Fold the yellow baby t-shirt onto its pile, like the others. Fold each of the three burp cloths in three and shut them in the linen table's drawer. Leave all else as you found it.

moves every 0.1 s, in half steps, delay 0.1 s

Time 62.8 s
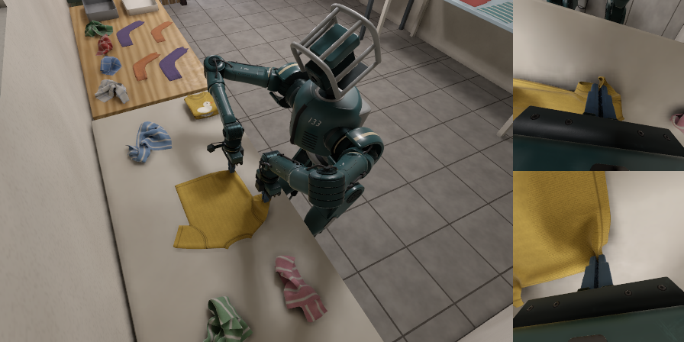C550 R475749458494600497458500591004e459672529 L509743416494600497543500410003e542649361

R489488495506500487500 L469468485504500491500
R489488495506500487500 L464470485505500489500e504498498
R487490494508500486500 L461472482505500489500
R486490492508500486500 L459476481505500489500
R486492492508500486500 L458482480505500489500
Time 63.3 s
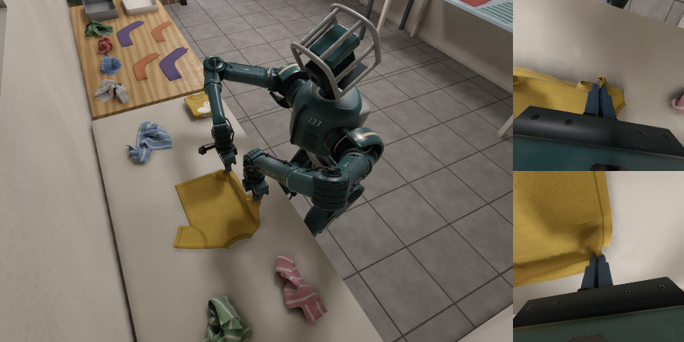C550 R472745457507600503458500591004e459672527 L499734412504600502543500410003e544649360

R485494494506500485500 L458488480505500489500
R485496494506500485500 L456492479505500489500
R485498494506500487500 L455498480505500489500
R486500492506500487500 L455504480504500491500
R486502492508500486500 L459510481504500491500e472518515
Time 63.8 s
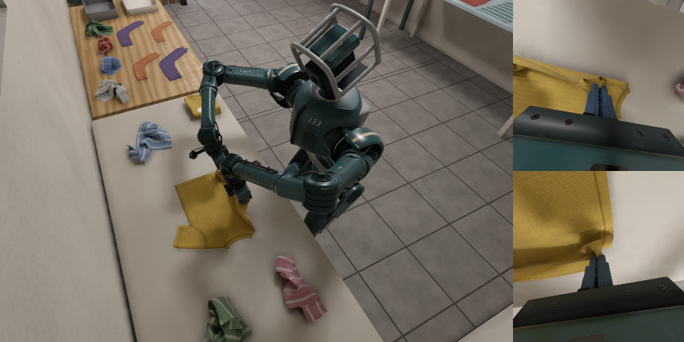C550 R468744455520598509458500591004e458674523 L487732406515599507543500410003e539654361

R487504494508500486500 L462512481505500489500e471518516
R489506495505500486500 L464516482505500489500
R489508495505500486500 L466522483504500491500
R491508496506500487500 L470524486503500492500
R491510496506500487500 L474526489506500492500
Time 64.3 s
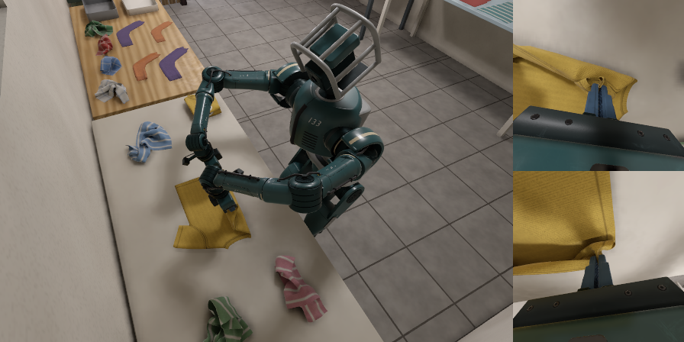C550 R464745453533593515458501591004e458678518 L477737401524596511543500409003e530660365

R492510497505500489500 L478526489506500492500
R494510498505500489500 L480526491503500492500
R494510498504500491500 L483524493502500494500
R494508498506500492500 L487524494502500494500
R497508498505500493500 L489522495502500494500
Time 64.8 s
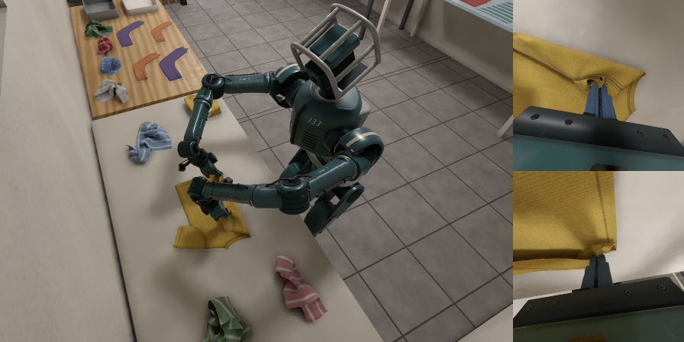C550 R462747452542589519458501591004e458682513 L472743399531594515542500409003e524669369

R498508499505500493500 L492520497503500495500
L496512499
R500502500 L498504499
hold
hold
hold
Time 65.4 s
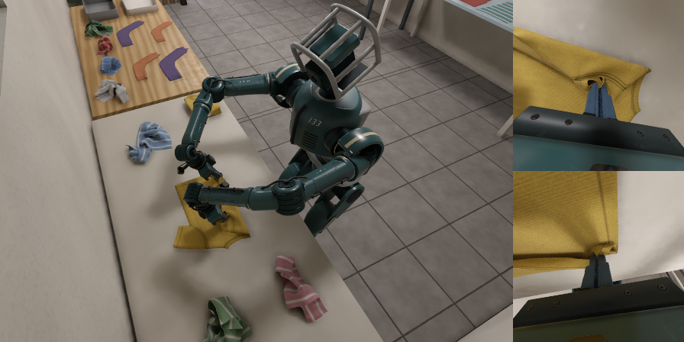C550 R462749452546586521458500591004e458684510 L471747398534593516542501409003e522673371

hold
R499500502501500496500 L502498501501500496500
R499500502504500491500 L503498502504500491500
R502500501506500487500 L503498502506500487500
R502498501506498485500 L504498501506500487500
R500498500506498485500 L505498503506500485500
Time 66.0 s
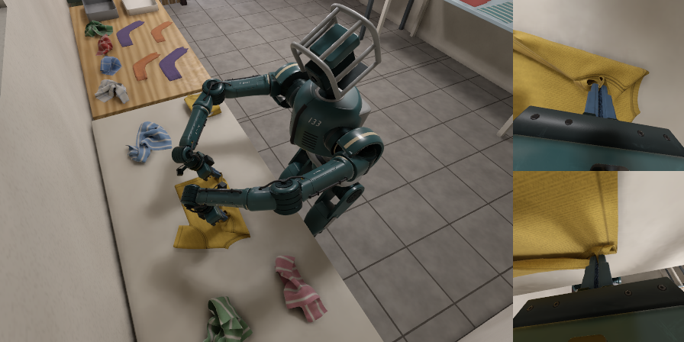C550 R462748452552582524458500591004e459685508 L471746399540589519542500409003e520675373

R499498502509500484500 L505498503507500483500
R502498501510500483500 L506496502508500481500
R500498503508500481500 L508496503508500481500
R500498503508500481500 L507496505507500483500
R500498503510500483500e512512469 L507498505507500483500
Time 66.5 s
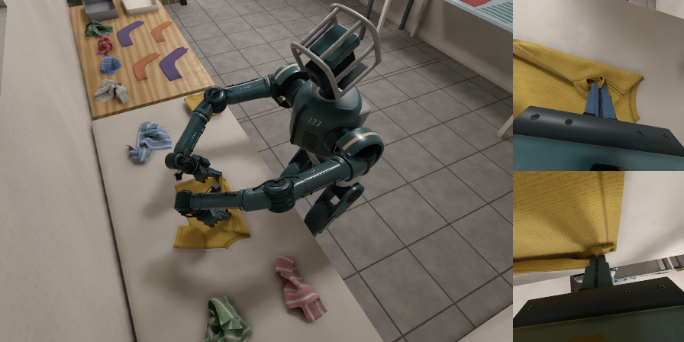C550 R462748453564571530458501591004e460690501 L473745399554580525543500410003e516681378

R502498501509498484500e511506461 L506498502507500483500
R500500500508498486500e512500462 L506498502508500486500e487522532
R502500501506500487500e513488460 L506500502506500487500e485508531
R500498500504500491500e513482465 L504498501504500491500
Re507486476
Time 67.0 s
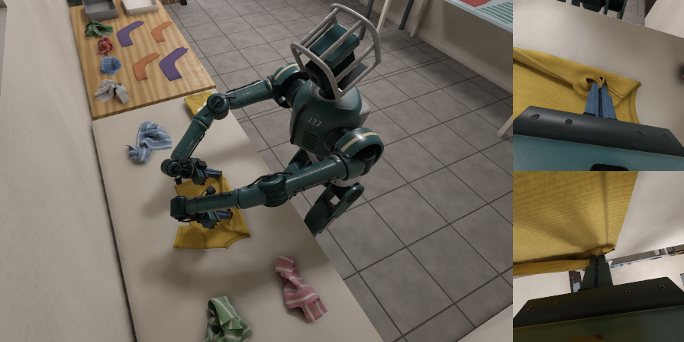C550 R462747453573559535457500590004e464690492 L475745400564570530543500410003e512686387

R498498499501500498500 Le494498508
hold
hold
hold
L500500500
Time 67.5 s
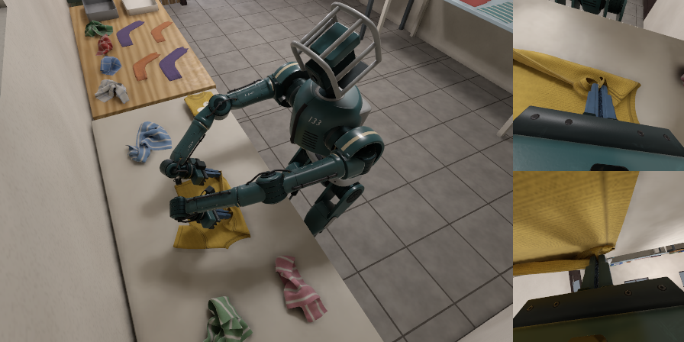C550 R462747453574557535457500590004e465689488 L475745400565570531543500410003e511687389

R499500502500500500516 L500498500500500500517
hold
R500500500
hold
hold
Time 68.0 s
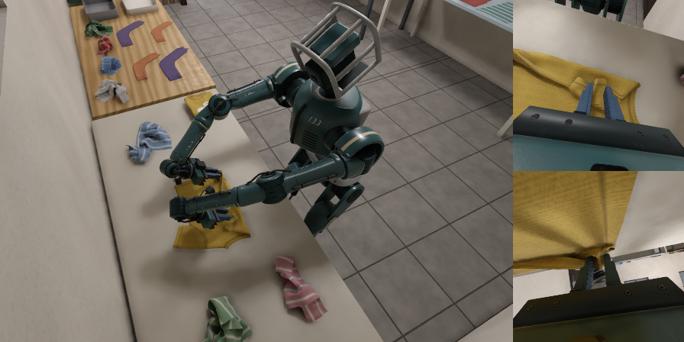C550 R462747453574557535457500590020e465689488 L475744400565570531543500410020e511686389

hold
R500500500500500500515 L500500500500500500515
hold
hold
hold
hold
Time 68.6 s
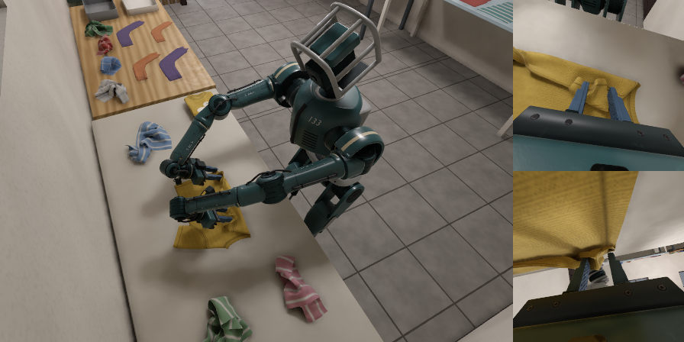C550 R462747453574557535457500590035e465689488 L475744400565570531543500410035e511686389

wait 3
R492496497498500503500 L494498498499500502500
R481488492496500509500 L486490495498500506500
R472480485494500513500 L480484491495500511500
R468478482492500514500 L475480487492500514500e498490499
R467476484492500519500 L472480488492500514500
R466474486491502520500 L472480488493500517500
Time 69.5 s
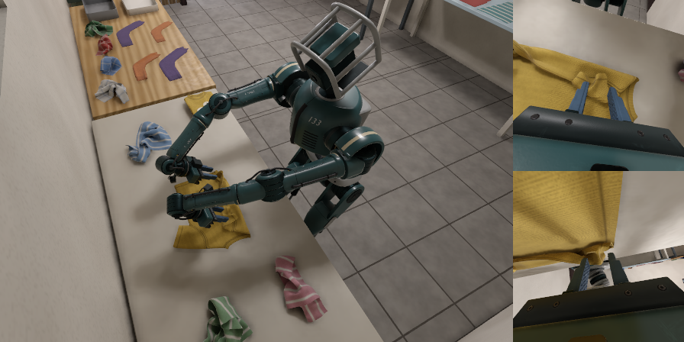C550 R457744450569565532457501590035e466686487 L471741398560575528543500409035e511685390

R468474487489502522500 L472476488492500519500
R466474489488500524500 L473476486491500520500
R465472487488500524500 L473476486491500520497
R464472489489500526500 L473474486491500520497
R463472491489500526497 L472474488489500522500
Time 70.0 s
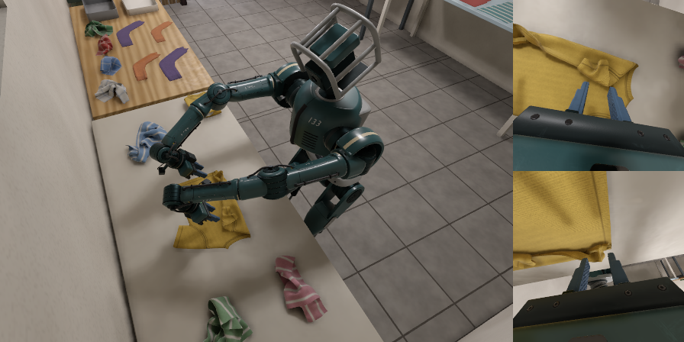C550 R447736447554580525458501591035e464676490 L463735395546586522542500409033e512677387

R464470492487500525500e501452520 L473474486489500522500
R466472493487500525500e500456527 L473476486489500522500
R468474497489500526500e496466537 L475478487489500522500
R471476499487500525500e494470540 L478478489491500520500
R473476500487500525500 L483478490491500520500
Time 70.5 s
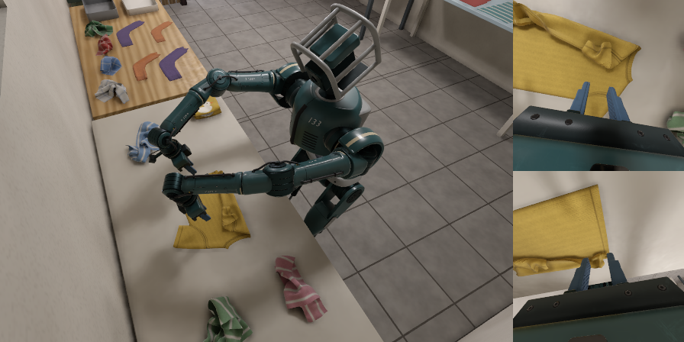C550 R438729445532593515458500591032e464665496 L456729391527595513542500409032e516668383

R476478503488500524500 L484480488491500520500
R481480506489500522500 L487482491492500519500
R483484507491500520500 L487484494493500517497e518468488
R487486508492500519500 L489486495491500516500
R491488509493500517500 L492488494492500514500
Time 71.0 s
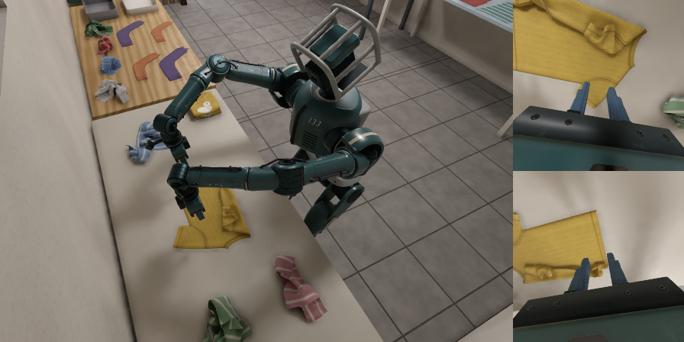C550 R432723446512599505458500591032e464657507 L452723389510599505542500409029e520660378

R491490509492500514500 L495490497495500514500
R494492505495500511500 L497492498496500509500
hold
hold
L500500500
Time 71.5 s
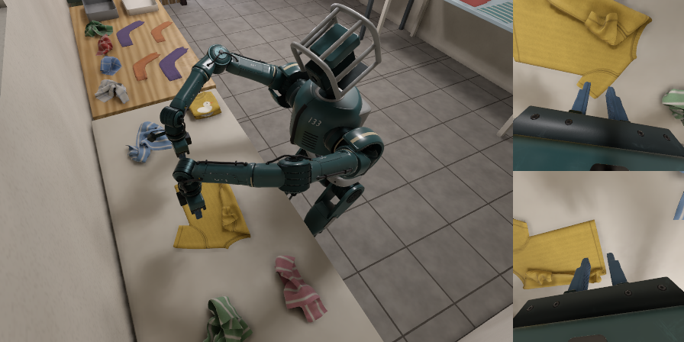C550 R430721447500600500457500590032e464652513 L450721388500600500542500409029e524655376

hold
R502500501
R502502501 L502500501
R510506503499500502500 L512506504500500503500
R521510505497500505500 L523510506498500506500
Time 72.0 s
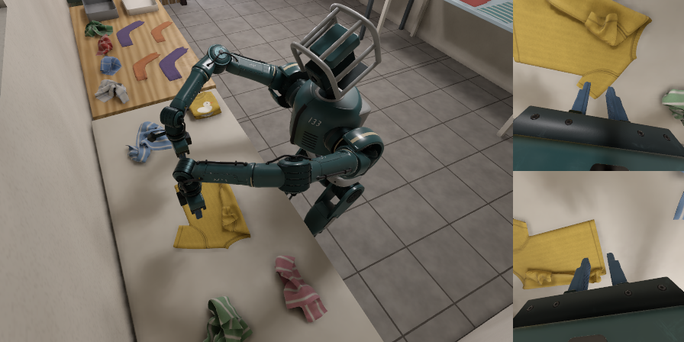C550 R431721448500600500457500591032e464653513 L451721388500600500542500409029e524655376

R530512509495500507500 L530514509497500508500
R534516511497500508497 L535516513495500507500
R536520511497500508500 L541520514495498507500
R541522512497500508500 L544522514496498509500e535492468
R544522514496500509500 L547522516497500510500
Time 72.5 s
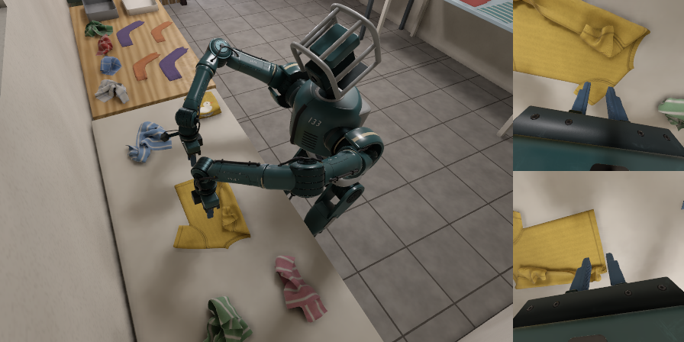C550 R440726450493600497458500591029e465650520 L460726391494600496543499410029e531651370

R545522512496500509500e501500530 L549522517496500509500
R545522512494500508500 L549522517496500509500
R544522514494500508500 L549524517496500509500e528496478
R544522514496500509500e502502518 L548524515496500509500e526508474
R542520513496500509500e496512517 L546522515496500509500
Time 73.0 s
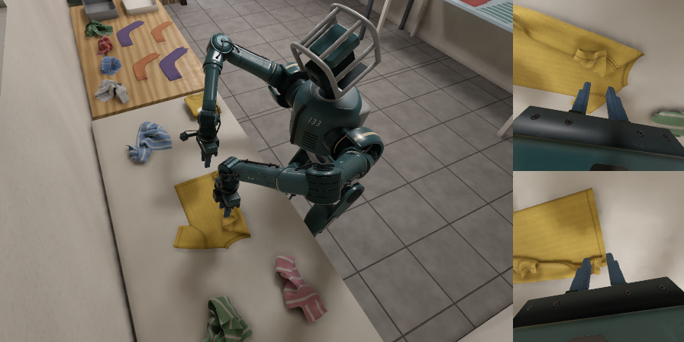C550 R452732454484598492458500591029e466648526 L473732396484598493543500410029e540648363

R539520511497500508500e496510512 L541520514497500508500
R535518510497500508500e499500504 L537518514495500507500e515506486
R530516509498500506500e502498501 L534516511497500505500e512520479
R524512507497500505500e502496501 L527512510499500504500
R514508505 L515508506
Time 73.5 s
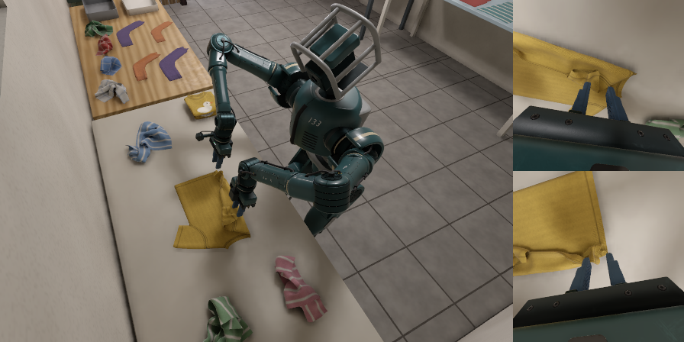C550 R461737456477597489458500591029e466650529 L484737399477597490543501410029e544650358

L504502501499500502500
hold
hold
R504502501499500504500 L499502502498500503500
R509504501497500508500 L497504505496500509500
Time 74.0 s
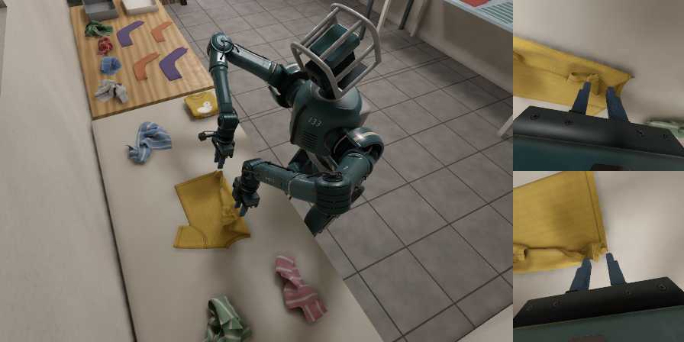C550 R462737457476596489458500591029e466649529 L485737400476596489543501410029e545651357

R510506503495498511500 L497506508492500514500
R512508504494500513500e497508500 L497506508491500516503
R512510504494500515500e493516500 L497506508490500517500
R510510500493500517500e491518496 L495508507492500519500
R508510499492500519500 L495512507491500520500e486518500
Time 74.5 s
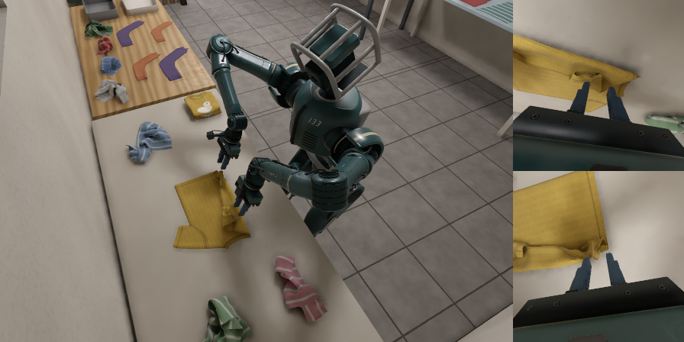C550 R465740458465592484457499590029e466651528 L484739402462591482542500409032e543650359

R506512499490500517500 L495514507489500522500e482534494
R504512501490500517500 L497514505489500522500e481530499
R503514500492500519500 L495514504489500522504e478526504
R503514500492500519500 L495514504489500522500
R501514498493500517500 L496514502491500520500
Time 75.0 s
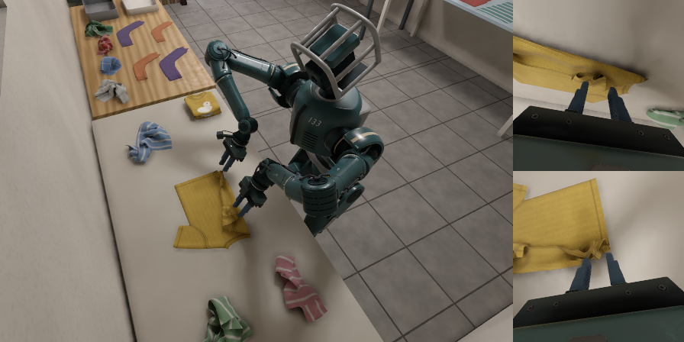C550 R466743457450583476457500590029e463655525 L483743403445580474542500409036e538656359

R498514499495500511500 L494516501494500513500
R495514497 L492516497e493528495
R491514496 L489516495e500530490
R489512495e494520508 L489516495e500528493
R489510495e492526511 L489514495
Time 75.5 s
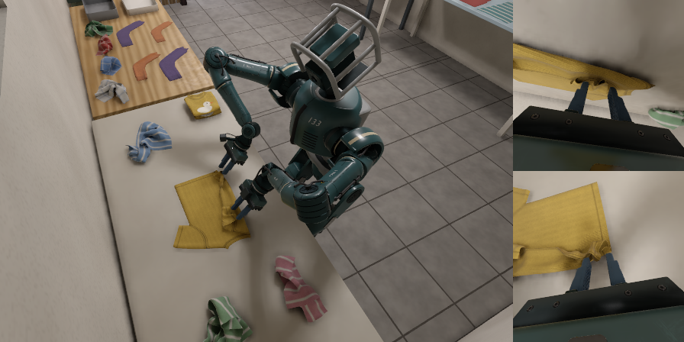C550 R465746457444579474457500590029e462659521 L481747403439574472542500409036e535664359

R490510497e493524510 L491512496
R492506497e497514505
L500504500
L500500500
hold
hold
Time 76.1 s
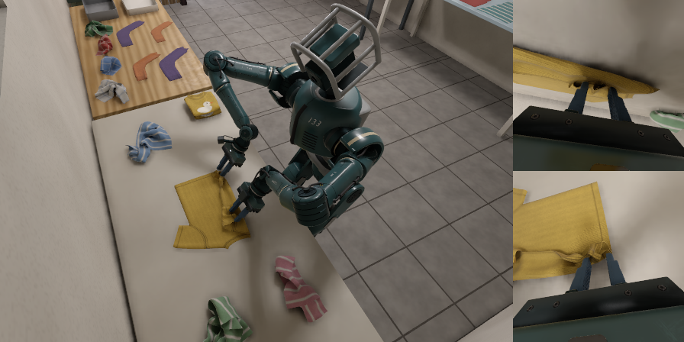C550 R463748456444579474457500590029e460664523 L479749402439574472542500409036e534666359

hold
R498502499 L498502499
L494504498
R497504498 L492504497
R498504496 L494502498
L497502498
hold
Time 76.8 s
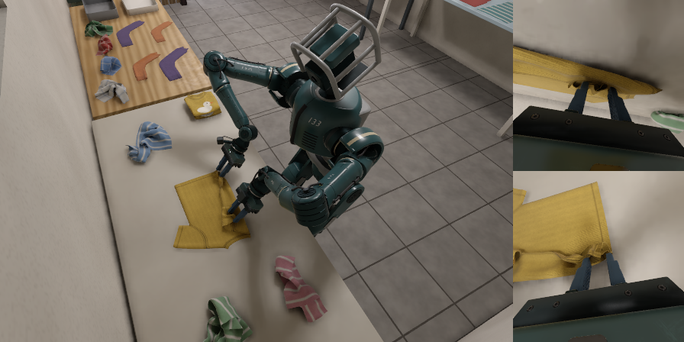C550 R463749455444579474457500590029e460664523 L478750402439574472542500409036e534667359

hold
R500500500500500500494 L500500500500500500493
hold
hold
L500500500500500500497
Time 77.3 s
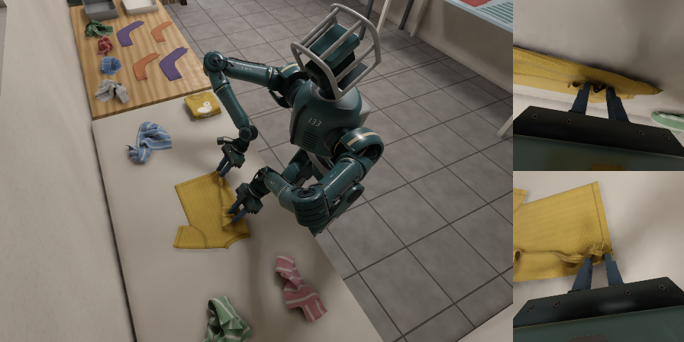C550 R463749455444579474457500590023e460664523 L478750401439574472542500409029e534667359

hold
hold
R500500500500500500494 L500500500500500500495
hold
hold
